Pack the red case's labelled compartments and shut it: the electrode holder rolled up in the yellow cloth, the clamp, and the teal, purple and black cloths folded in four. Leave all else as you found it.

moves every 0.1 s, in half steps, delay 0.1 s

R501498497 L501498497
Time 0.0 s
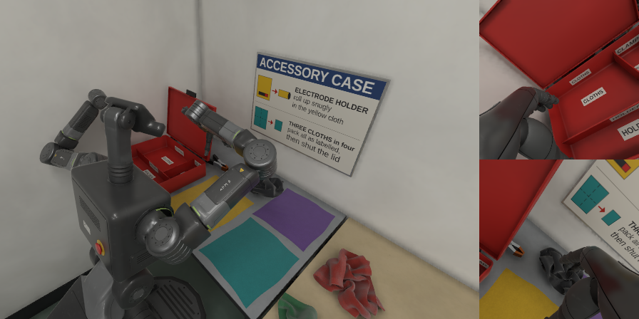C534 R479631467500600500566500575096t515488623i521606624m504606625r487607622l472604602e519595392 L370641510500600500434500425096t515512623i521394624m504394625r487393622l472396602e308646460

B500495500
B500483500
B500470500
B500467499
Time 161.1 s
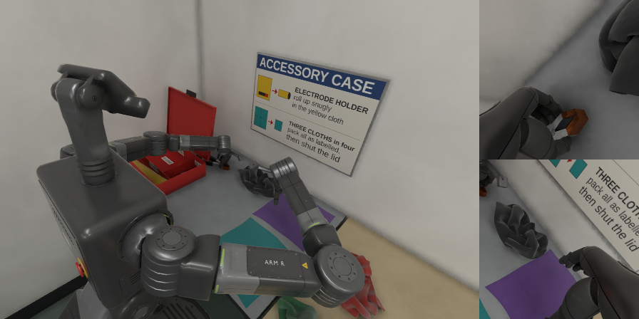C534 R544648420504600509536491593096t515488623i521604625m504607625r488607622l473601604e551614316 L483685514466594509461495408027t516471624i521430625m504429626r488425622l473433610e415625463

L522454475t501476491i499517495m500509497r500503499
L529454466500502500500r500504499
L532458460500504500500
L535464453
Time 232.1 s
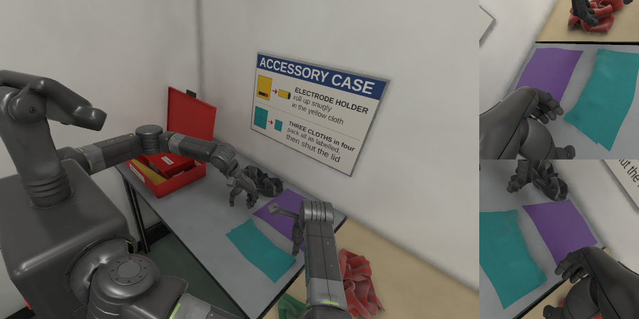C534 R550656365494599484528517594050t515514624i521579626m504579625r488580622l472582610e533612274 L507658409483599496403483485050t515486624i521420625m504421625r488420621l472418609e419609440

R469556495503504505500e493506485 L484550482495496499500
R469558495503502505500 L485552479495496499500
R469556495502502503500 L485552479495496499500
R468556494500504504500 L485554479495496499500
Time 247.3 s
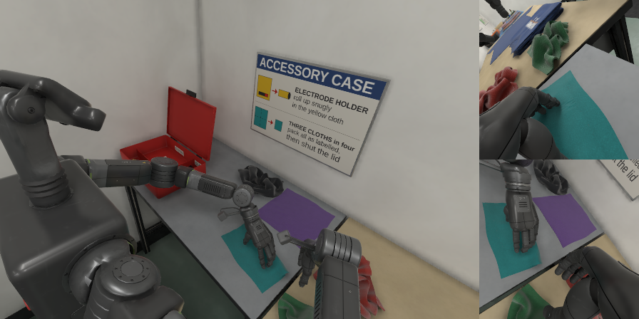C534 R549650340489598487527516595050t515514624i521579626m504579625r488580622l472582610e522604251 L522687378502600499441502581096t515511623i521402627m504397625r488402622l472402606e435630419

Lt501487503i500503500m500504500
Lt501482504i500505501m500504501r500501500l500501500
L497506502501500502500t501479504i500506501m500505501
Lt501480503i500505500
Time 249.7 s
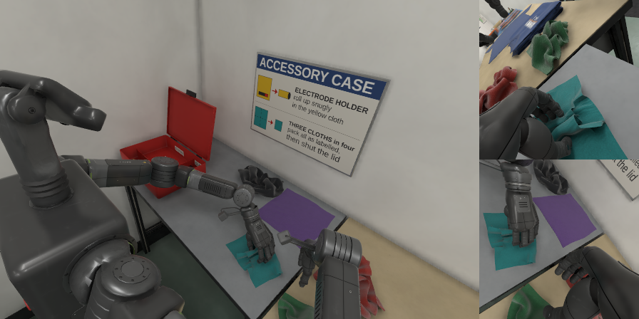C534 R549650340489598487527516595050t515514624i521579626m504579625r488580622l472582610e522604251 L522687378501600500441501581034t516474623i521426625m504422624r488423622l472421610e435630418

Lr500508500
Lt500502501i500503500l500504500
Lr500503500l500502500
Lt500503501m500501501l500502500
Lr500502500l500502500
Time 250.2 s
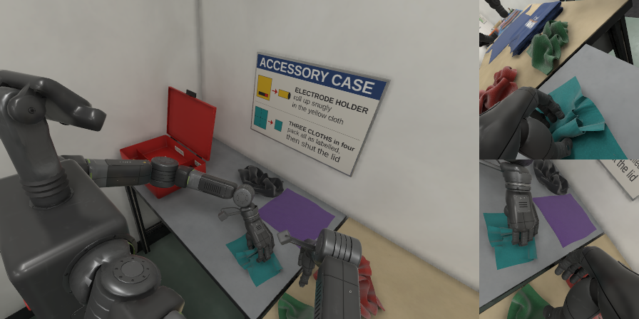C534 R549650340489598487527516595050t515514624i521579626m504579625r488580622l472582610e522604251 L522687378501600500441501581033t516476624i521429625m504427625r488432622l472430609e435630419

Lm500502500r500502500l501502500
Li500501500m500502500r500502500l501502500
hold
Ll500501500
Lr500501500
hold
Lt499502500i500499500r500499500l500499500
Lt499505500i500496500m500497500r500493500l500494500
Lt500507500i500494500m500496500r500489500l500490500
Li500494500m500495500r500490500l500490500
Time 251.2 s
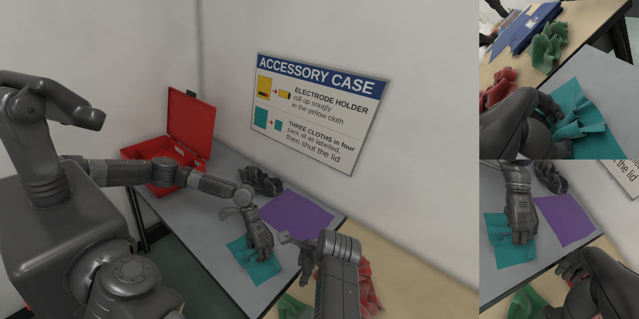C534 R549650340489598487527516595050t515514624i521579626m504579625r488580622l472582610e522604251 L522687378501600500441501581036t515478624i521428625m504427625r488430622l473429609e435630419

Lt500505500i500495500
Lt500504501m500497501
L498502501t500504501i501497501
Lt500500501i500499501m500500501r500502500l500501500
Lt500497500i500501500r500506500l500505500
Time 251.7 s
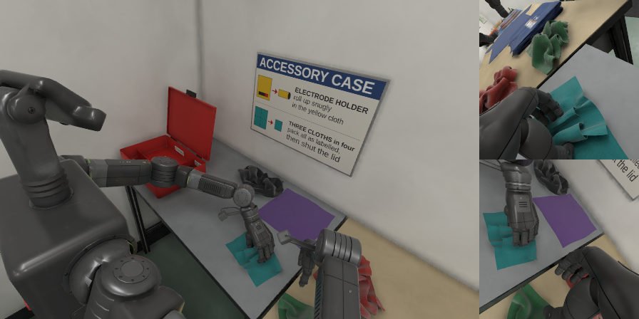C534 R549650340489598487527516595050t515514624i521579626m504579625r488580622l472582610e522604251 L522687378501600500441501581045t515483624i521422625m504423625r488422622l472421609e435630418

Lt500489498i500505499m500503499l500506500
Lt501483497i500509499m500505499
Lt501483497i500508499m500505499r500502500
Lt501486497i500509499m500505499r500503500l500503500
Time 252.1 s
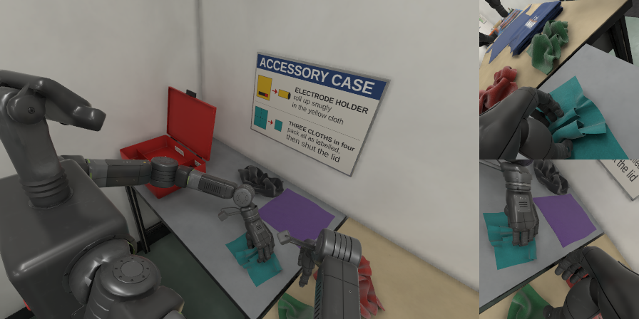C534 R549650340489598487527516595050t515514624i521579626m504579625r488580622l472582610e522604251 L522687378501600500441501581028t516470623i521428625m504427625r488428622l472426609e435630418

L496504500501500502500t500494499i500506499m500504500r500504500l500504500
Lt500501501i500503500r500505500l500505500
Lt499505502m500502501r500504500l500504500
Lt499506502i500500501r500504500l500504500
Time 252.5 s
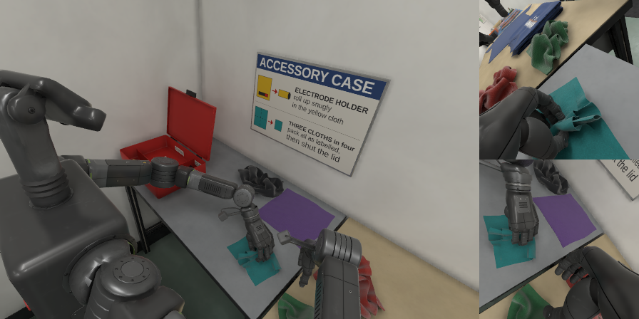C534 R549650340489598487527516595050t515514624i521579626m504579625r488580622l472582610e522604251 L522687378501600500441501581016t516463621i521433624m504431624r488432622l472430609e435630418

Lm500502500
Lt500504500m500501500r500501500l500501500
Lt500506501i500498500m500499500r500497500l500496500
Lt500507501i500497500r500494500l500494500
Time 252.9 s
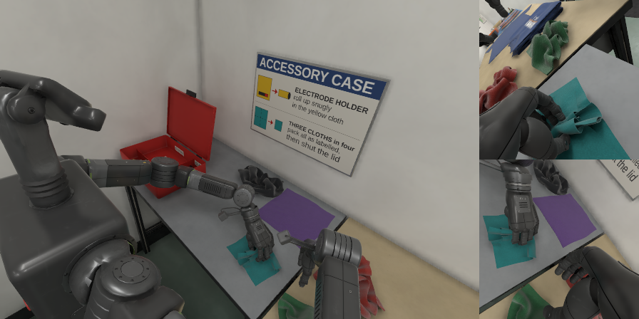C534 R549650340489598487527516595050t515514624i521579626m504579625r488580622l472582610e522604251 L522687378501600500441501581021t515469623i521433625m504432625r488436622l472434609e435630418

Lt500504501i500500501m500501500r500497500l500497500
L497504502i500498501m500499501
Lt500498500i500500501m500500501r500504500l500504500
L497504502t501492498i500502499m500501499r500504500l500504500
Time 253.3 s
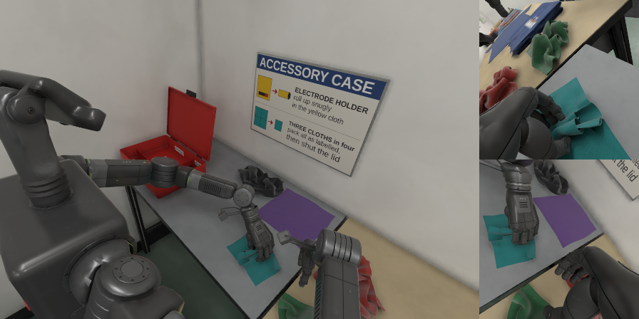C534 R549650340489598487527516595050t515514624i521579626m504579625r488580622l472582610e522604251 L522687378501600500441501581026t515472624i521432625m504431625r488433622l472430610e435630418

Lt501491498i500503499m500502499
Lt501488497i500506498m500504499r500502500l500502500
Lt501486496i500508498m500504499
hold
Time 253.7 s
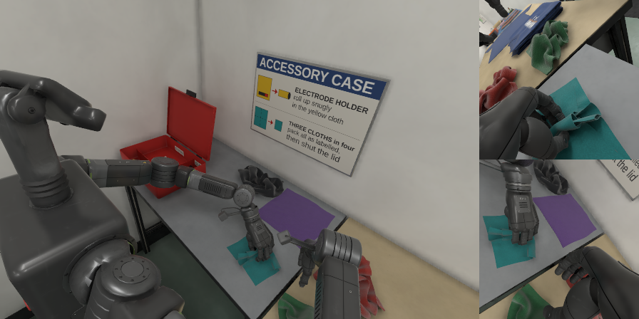C534 R549650340489598487527516595050t515514624i521579626m504579625r488580622l472582610e522604251 L522687378500600500441501581012t516462622i521436624m504434624r488436622l472434610e435630418

Lt501490497i500507499m500504500r500502500l501501500
Lm500504500l501502500
L497504502t500495498i500505499r500503500l500503500
Lt500494498i500506499m500504499
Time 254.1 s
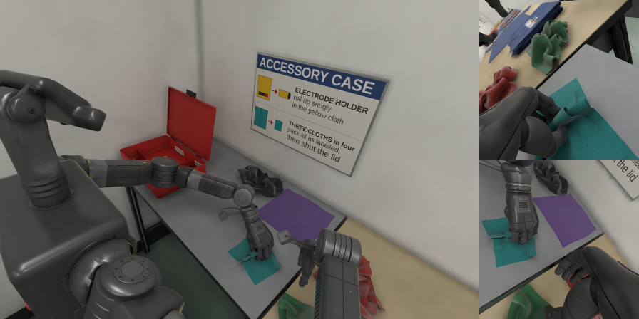C534 R549650340489598487527516595050t515514624i521579626m504579625r488580622l472582610e522604251 L522687378501600500441501581003t517456620i521440624m504436624r488438622l472437610e435630418

Lm500504499r500502500l500502500
Lm500504499r500502500
Lt500493497i500506498m500505499r500502500l500502500
L497504502
hold
Li499506498
Lt500492497r500501500
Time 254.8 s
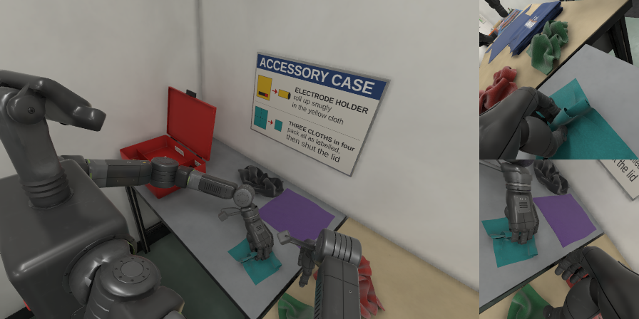C534 R549650340489598487527516595050t515514624i521579626m504579625r488580622l472582610e522604251 L522687378501600500441501581002t517456621i521440624m504437624r488441622l472439610e435630418

hold
Li500507498
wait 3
L497494502500500500500
L497488502
L497480502m500504499r500501499l500501500
L498472501t500492497
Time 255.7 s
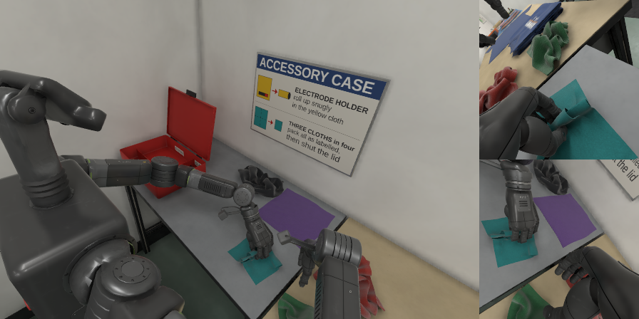C534 R549650340489598487527516595050t515514624i521579626m504579625r488580622l472582610e522604251 L522685378501600500441501581001t517455621i521440624m504440624r488441622l472440610e435629419

L497464499r500501500
L497462499
L497462499t500491497i500508498m500503499r500501500
L497460499
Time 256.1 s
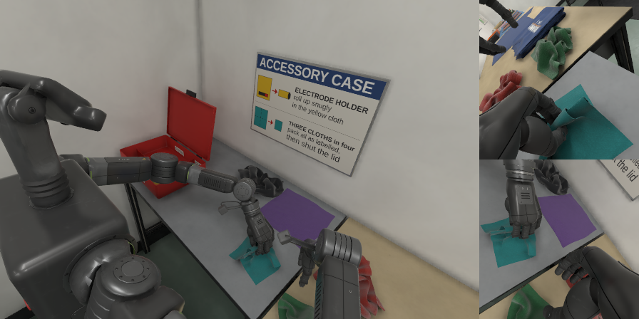C534 R549650340489598487527516595050t515514624i521579626m504579625r488580622l472582610e522604251 L522679378501600500441501581000t517455621i521440624m504440624r488442622l472440610e435626420

L497460499r500501500l500501500
L497462499t500490496i499509497m500503499r500502500
L497462499m500504499l500502500e505474504
L497462499e506464506
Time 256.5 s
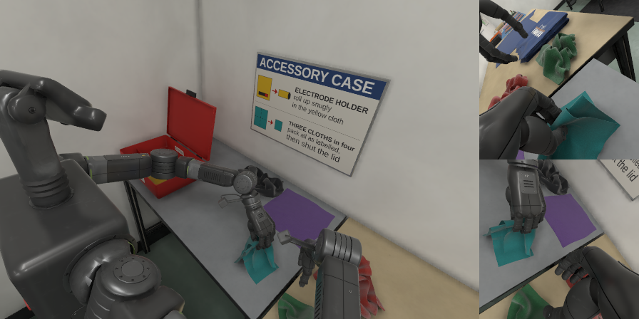C534 R549650340489598487527516595050t515514624i521579626m504579625r488580622l472582610e522604251 L522672378501600500441501581000t517455621i521440625m504440624r488443622l472441609e435623422

L498460501e506458506
L498462501i500510497
L497462499
L497462499
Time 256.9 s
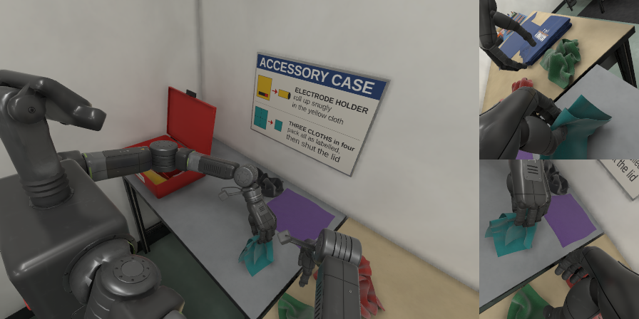C534 R549650340489598487527516595050t515514624i521579626m504579625r488580622l472582610e522604251 L522663378501600500441501581000t517455621i520440625m504441624r488444622l472442609e436615423

L497462502t500489496r500501500
L497466502
L497474499
L497480499i500511496m501504498r500501500l501501500
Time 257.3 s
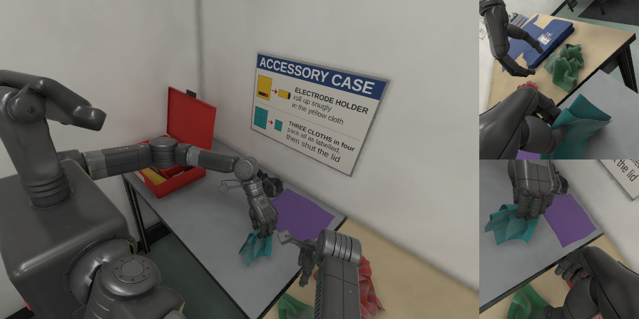C534 R549650340489598487527516595050t515514624i521579626m504579625r488580622l472582610e522604251 L522657378501600500441501581000t517455622i520440625m504441624r488444622l472442609e436612424

L496488498t500489495
L497494499
Lm500504499
hold
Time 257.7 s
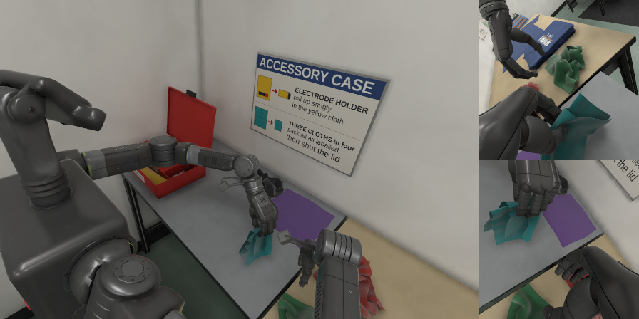C534 R549650340489598487527516595050t515514624i521579626m504579625r488580622l472582610e522604251 L522655378500600500441500581000t517455622i521440625m504441624r488445622l473443609e436611424

hold
hold
hold
hold
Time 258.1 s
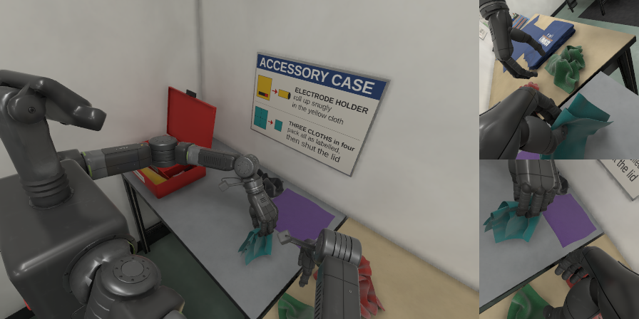C534 R549650340489598487527516595050t515514624i521579626m504579625r488580622l472582610e522604251 L522656378500600500441501581000t517455622i521440625m504441625r488445622l473443609e436611424

hold
hold
hold
hold
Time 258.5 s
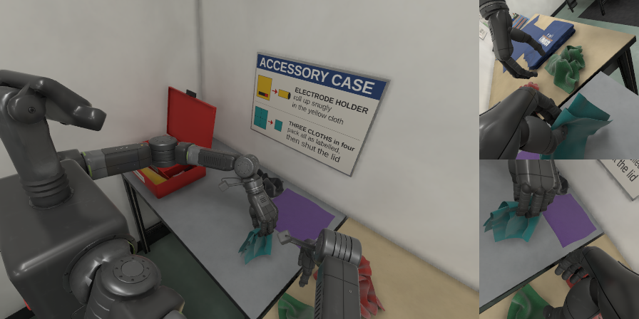C534 R549650340489598487527516595050t515514624i521579626m504579625r488580622l472582610e522604251 L522656378500600500441501581000t517455622i521440625m504441625r488445622l473443609e436611424

hold
hold
hold
hold
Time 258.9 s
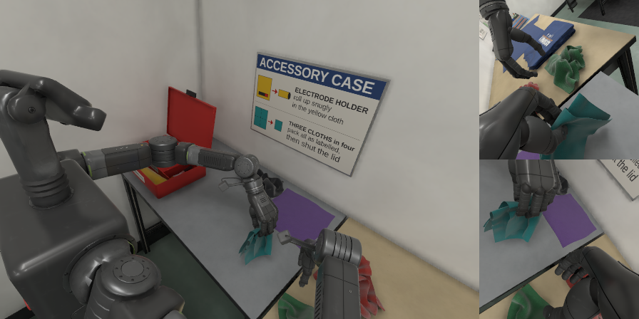C534 R549650340489598487527516595050t515514624i521579626m504579625r488580622l472582610e522604251 L522656378500600500441501581000t517455622i521440625m504441625r488445622l473443609e436611424

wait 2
L488494512500496500500
L479490524500492500500
L469488537500488500500e471486536
L462486546500486500500
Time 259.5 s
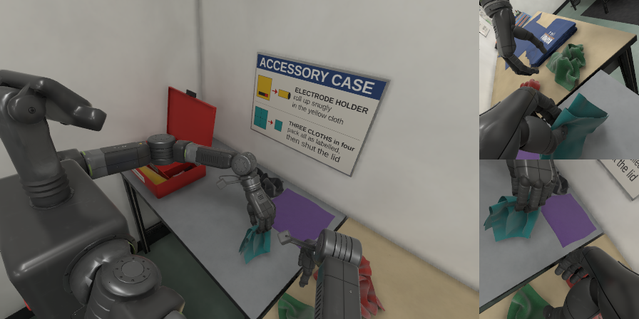C534 R549650340489598487527516595050t515514624i521579626m504579625r488580622l472582610e522604251 L518654382500600500437500578000t517455622i521440625m504441625r488445622l473443609e432610429

L458484554500484500500
L455482557500482500500
L455482560501482502500
L453482561501482502500
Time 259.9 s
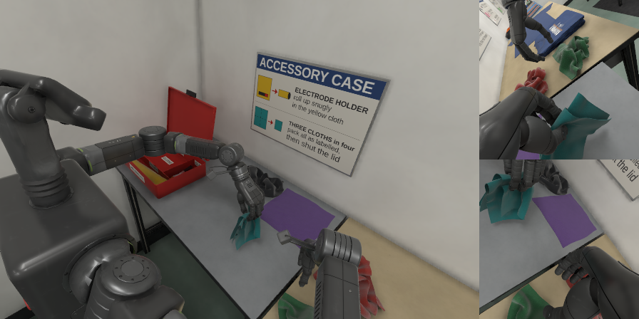C534 R549650340489598487527516595050t515514624i521579626m504579625r488580622l472582610e522604251 L510651394500600500428500569000t517455622i521440625m504441625r488445622l473443609e421608439

L455482560500482500500e444484539
L455482560500482500500
L453482561500482500500
L452484559500482500500
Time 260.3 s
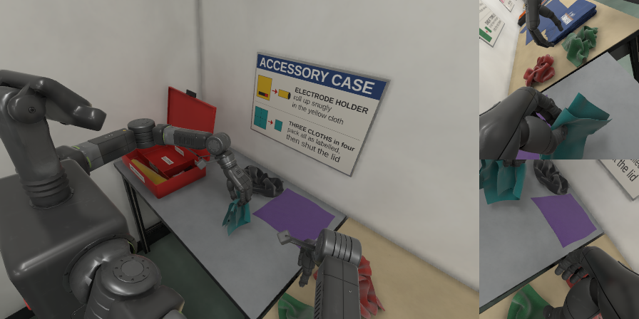C534 R549650340489598487527516595050t515514624i521579626m504579625r488580622l472582610e522604251 L501648407500600500419500559000t517455622i521440625m504441625r488445622l473443609e408605447

L453484558500482500500
L453484558501482502500
L453484558501482502500e444484520
L452486559500480500500e439484518
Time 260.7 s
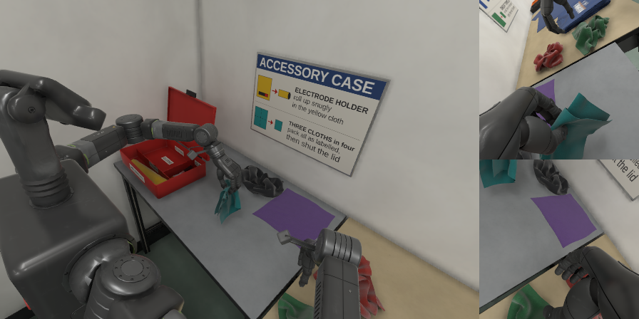C534 R549650340489598487527516595050t515514624i521579626m504579625r488580622l472582610e522604251 L492646418500600501413500549000t517455622i521440625m504441625r488445622l473443609e399604451

L452488559500478500500
L452488559500478500500
L452488559502476499500
L452488559501476497500
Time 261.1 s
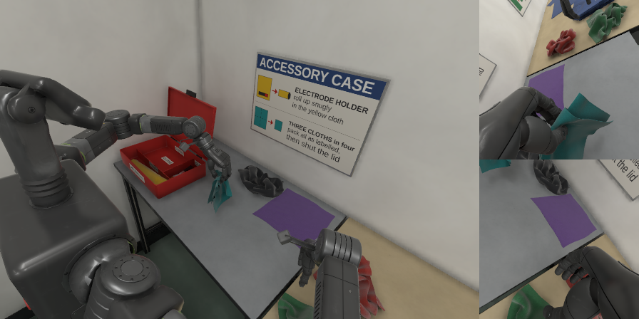C534 R549650340489598487527516595050t515514624i521579626m504579625r488580622l472582610e522604251 L483643430500600500406500535000t517455622i521440625m504441625r488445622l473443609e386602454

L451490558501476497500
L450492560502476499500e441492503
L451492558502476499500e442490500
L450490560502476499500e445494498
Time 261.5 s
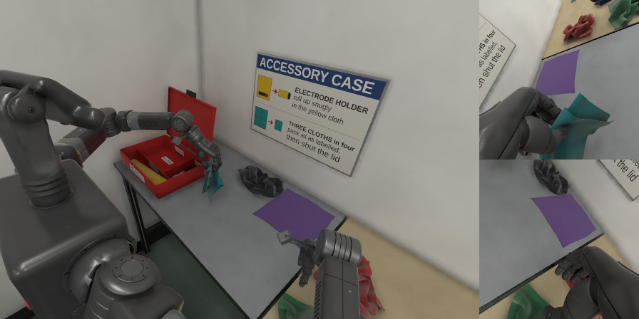C534 R549650340489598487527516595050t515514624i521579626m504579625r488580622l472582610e522604251 L472641444502600502401501515000t517455622i521440625m504441625r488445622l473443609e370601455

L449492559501476497500e441498496
L450492560501476497500
L452492559502476499500
L454492556502478499500
